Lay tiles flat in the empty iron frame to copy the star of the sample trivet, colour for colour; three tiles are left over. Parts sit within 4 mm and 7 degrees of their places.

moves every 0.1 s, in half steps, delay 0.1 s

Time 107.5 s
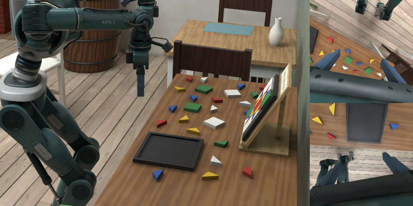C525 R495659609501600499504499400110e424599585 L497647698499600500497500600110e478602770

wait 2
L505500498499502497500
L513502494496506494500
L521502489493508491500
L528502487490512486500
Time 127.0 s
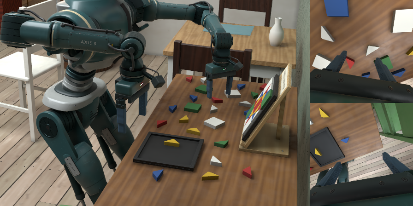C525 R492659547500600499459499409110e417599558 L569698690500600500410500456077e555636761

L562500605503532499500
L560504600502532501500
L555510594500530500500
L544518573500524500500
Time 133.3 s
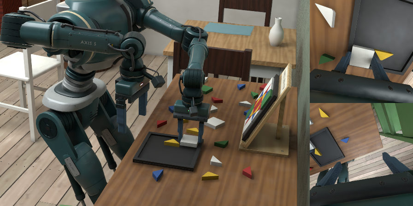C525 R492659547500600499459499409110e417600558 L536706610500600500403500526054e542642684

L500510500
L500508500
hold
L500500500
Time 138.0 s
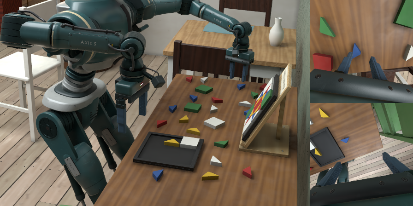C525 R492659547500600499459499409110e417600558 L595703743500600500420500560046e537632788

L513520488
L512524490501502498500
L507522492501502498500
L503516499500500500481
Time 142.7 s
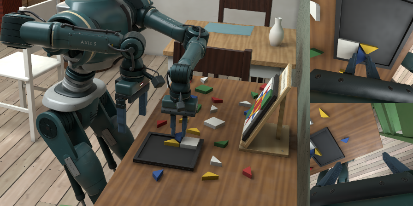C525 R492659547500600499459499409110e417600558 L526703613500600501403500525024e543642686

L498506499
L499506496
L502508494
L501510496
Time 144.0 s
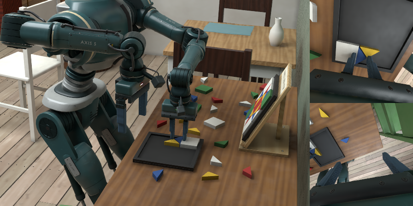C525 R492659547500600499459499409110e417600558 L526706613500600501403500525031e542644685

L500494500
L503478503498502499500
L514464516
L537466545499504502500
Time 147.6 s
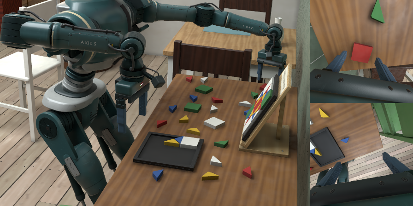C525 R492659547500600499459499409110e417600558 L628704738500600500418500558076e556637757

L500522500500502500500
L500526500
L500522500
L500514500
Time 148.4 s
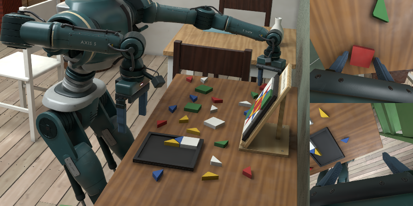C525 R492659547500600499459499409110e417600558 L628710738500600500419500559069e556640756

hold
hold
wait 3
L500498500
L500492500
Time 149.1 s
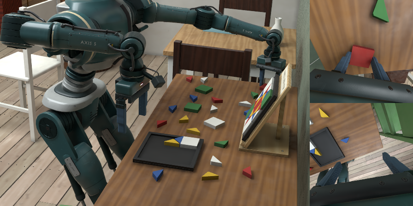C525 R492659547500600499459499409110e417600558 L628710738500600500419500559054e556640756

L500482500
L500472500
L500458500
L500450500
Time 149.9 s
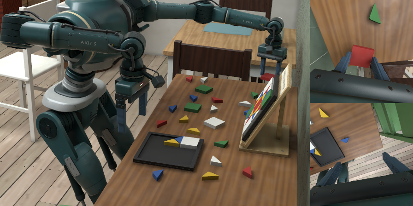C525 R492659547500600499459499409110e417600558 L627697738500600500419500559054e556634759

L500500500
hold
L498500499
L486500493
L468500482
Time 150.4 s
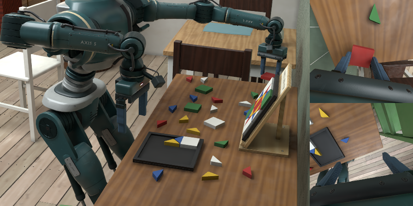C525 R492659547500600499459499409110e417600558 L627696737500600500419500559054e556634759

L441500470
L419500458
L405500451497500501500
L398500446
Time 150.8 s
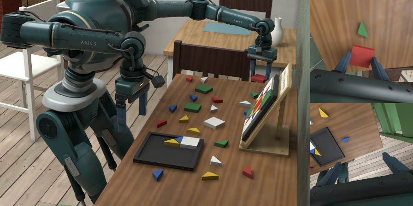C525 R492659547500600499459499409110e417600558 L613696730501600500419500559054e551633770

L395500443
L395500443
L401502449
L414502456e491496512
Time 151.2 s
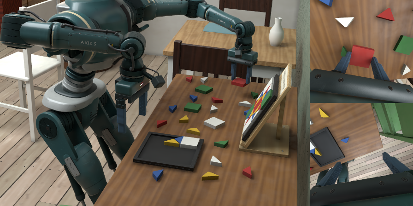C525 R492659547500600499459499409110e417600558 L591696719501600500419501559054e546633778

L438500467e499492502
L461498478e500498500
L481500489e501504498
Le500500500
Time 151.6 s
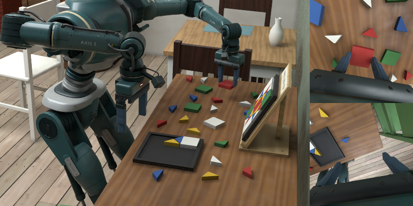C525 R491659547500600499459499409110e417600558 L580697713500600500419500559054e545633780

hold
hold
hold
B501497500
B502493500
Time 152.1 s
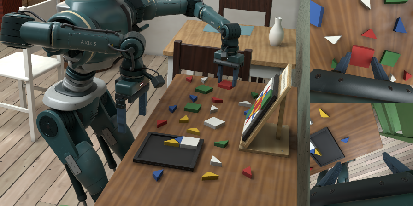C525 R492659547500600499459499409110e417600558 L579697713500600500419500559054e545633780

B504488500
B506483500
B507478500
B508474500
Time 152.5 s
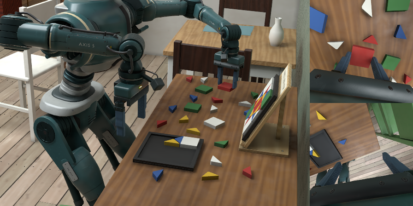C525 R491659541500600499459499409110e417600553 L578697707500600499419500559054e544633775

B509471500
B510468500
B511465500
B512464500
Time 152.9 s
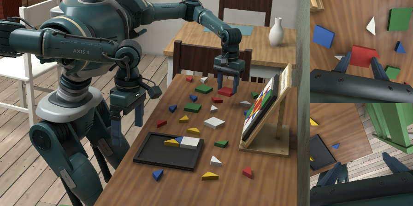C525 R489659530500600499459499409110e415600541 L577697695500600500419500559054e543633762

B512463500
B512463500
B512463500
B512464500
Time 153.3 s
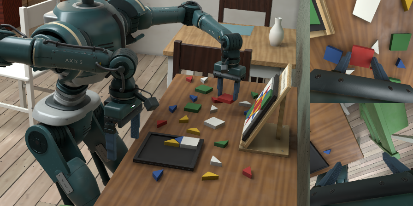C525 R487659511500600499459499409110e413600524 L575697677500600500419500559054e541633745

B511466500
B510468500
B509471500
B508475500
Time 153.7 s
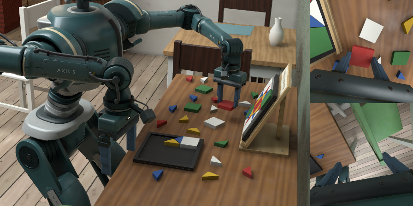C525 R486659496500600499459499409110e411600509 L573697661500600500419500559054e539633730

L500500500 B507480500
B505484500
B503489501
B502494500
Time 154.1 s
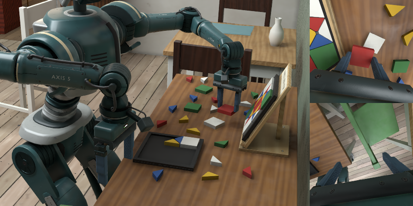C525 R485659487500600499459499409110e410600499 L572697653500600500419500559054e538633720

hold
hold
hold
hold
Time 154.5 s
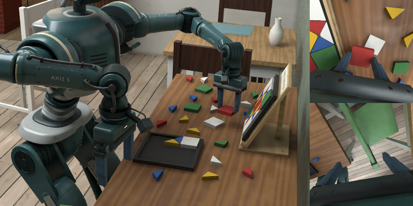C525 R485659486500600499459499409110e410600497 L572697652500600500419500559054e538633719

hold
L488500487500488500500
L473500473500472500500
L455502454500452500500
L440502438500436500500
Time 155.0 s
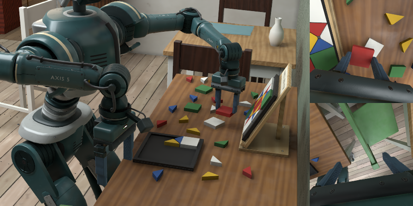C525 R485659486500600499459499409110e410600497 L569697649500600500414500550054e539633718

L427502427500426500500
L423502423499420502500
L422504421497418501500
L420504420497416501500e531514426
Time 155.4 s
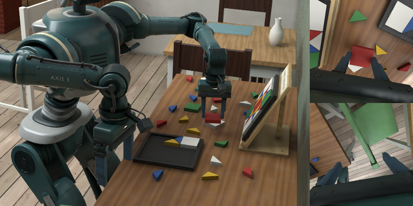C525 R484659486500600499459499409110e410599497 L555697635500600500400500501054e544636709

L420502422499416502500e529516419
L422502423499416502500e526518411
L422504421499416502500
L422504423500418500500
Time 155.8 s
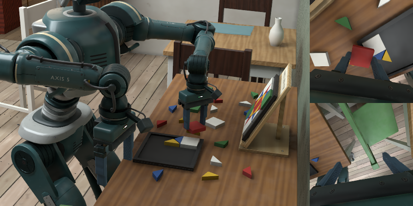C525 R484659486500600499459499409110e410599497 L538698618500600500418500443054e550639692

L427504427500422500500
L435508434498430499500
L453514453497450501500
L473516473499470502500
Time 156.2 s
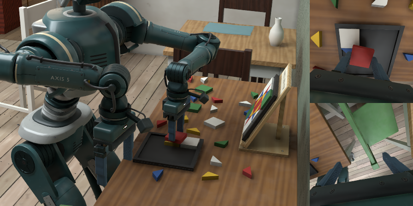C525 R484659486500600499459499409110e410599497 L522699602500600500461500408054e552645671

L489510490
L497504497500496500500
hold
hold
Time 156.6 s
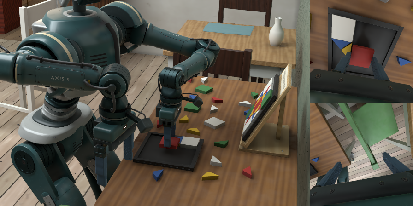C525 R485659486500600499459499409110e410600497 L518701599500600500474500403054e551648667

hold
L501502503
L500504506
L501508509
hold
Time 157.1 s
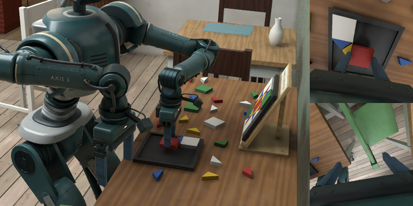C525 R484659486500600499459499409110e410600497 L518702599500600500474500403054e551648667

L501504503
L500506500
L500508500
L500506500
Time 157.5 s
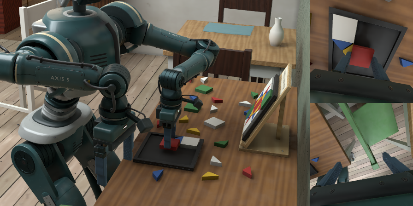C525 R484659486500600499459499409110e410600497 L518703600500600500474500403054e551649668

L500506500
L500506500
L500506500
L500508500
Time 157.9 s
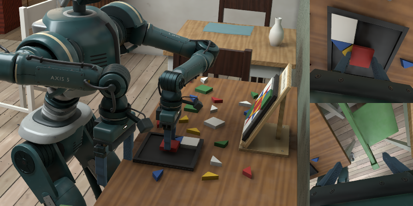C525 R484659486500600499459499409110e410600497 L519704600500600500474500403054e551649668

L500508500
L500506500
hold
hold
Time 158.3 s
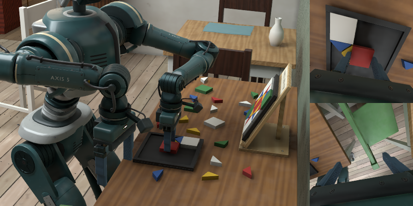C525 R484659486500600499459499409110e410600497 L518706600500600500474500403054e550650668

hold
L502500501502500501510
L502500501502500501507
L500500500500500500500
hold
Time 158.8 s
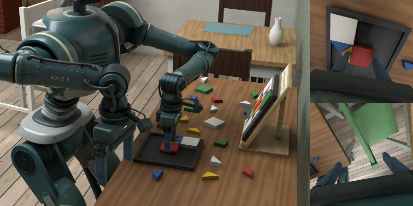C525 R484659486500600499459499409110e410600497 L519706600499600501474501403062e550650668

L502492501
L505474504
L518462521
L542466554
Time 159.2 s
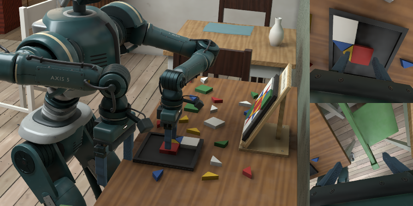C525 R484659486500600499459499409110e410600497 L519702601500600500474500403061e551649669

L564478581500502500500
L576490596
L578496601500502500485
L578500601502502501500e468472612
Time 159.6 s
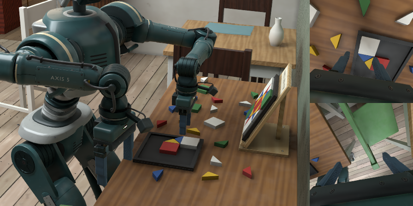C525 R485659486500600499459499409110e410600497 L533698618500600500473500404061e550644688

L581500599503504499500e462470605
L581500599e456476593
L580500601500502500500e452476585
L580500601500502500500
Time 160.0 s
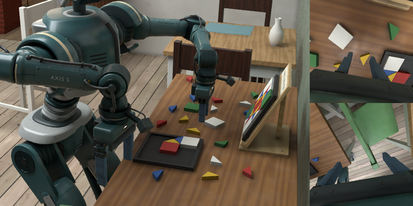C525 R484659486500600499459499409110e410599497 L550698639500600500471500404046e542638711

L581498599
L579498599501504498500
L578500601
L580500601
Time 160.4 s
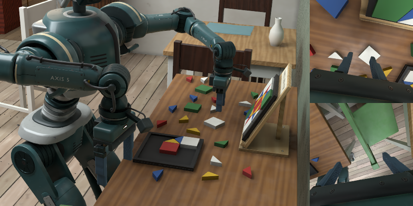C525 R484659486500600499459499409110e410600497 L568698661500600500469500405046e532634725

L580500601502502501500
L579500599502504501500
L578502596
L573508592501502498500
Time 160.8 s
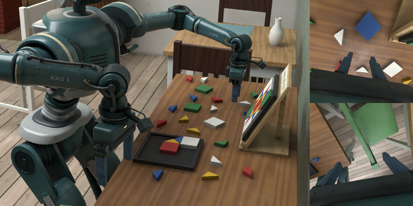C525 R484659486500600499459499409110e410600497 L585698682499600500468500405046e528633729

L558516574501502498500
L537524545
L518524519
hold
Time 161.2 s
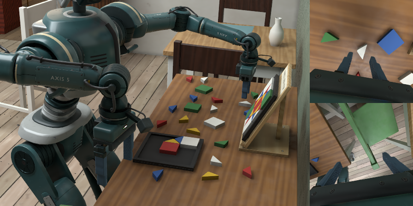C525 R485659486500600499459499409110e410600497 L596702696499600500467500406046e529634728

hold
L501500498
hold
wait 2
L501508498500502500492e503496497
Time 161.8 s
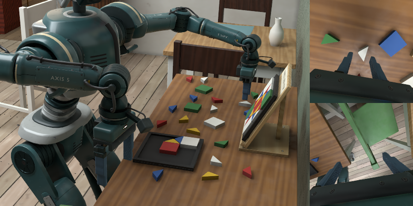C525 R484659486500600499459499409110e410600497 L596703696500600500467500406046e529635728

L501518498e501496498
L501526496498502499500
L501528498500502500500
L500524500500502500500
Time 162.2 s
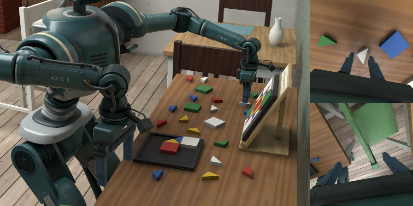C525 R484659486500600499459499409110e410600497 L596707695500600500465500406038e530635727

L500516500500500500481
L500508500
hold
hold
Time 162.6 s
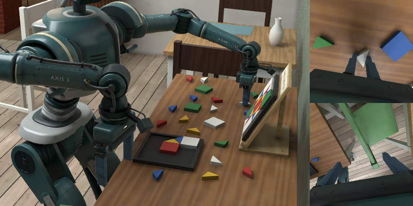C525 R484659486500600499459499409110e410600497 L596710695500600500465500406024e531636726

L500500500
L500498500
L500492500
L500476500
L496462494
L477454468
